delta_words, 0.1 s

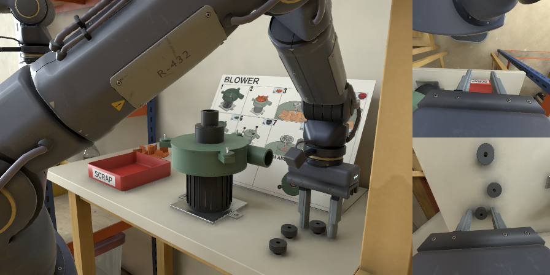R 204 290 549, 0 100 0, -72 0 70, 42. L -341 124 693, 0 100 0, -72 0 69, 42. Base. Camera 304, 0 23 97, 100 0 0

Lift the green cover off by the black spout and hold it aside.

R right 0 tipaway 0 L right 0 tipaway 0
